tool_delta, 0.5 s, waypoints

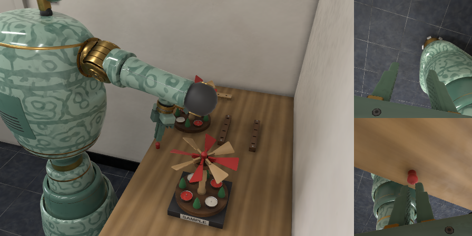R -74 776 949, -23 97 -11, 42 0 -91, 9. L -697 832 1257, 0 100 0, 97 0 -25, 44. Base. Camera 1631, 0 59 81, 100 0 0

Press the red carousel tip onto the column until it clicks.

R507501525501500500523 L500500500 B500500500
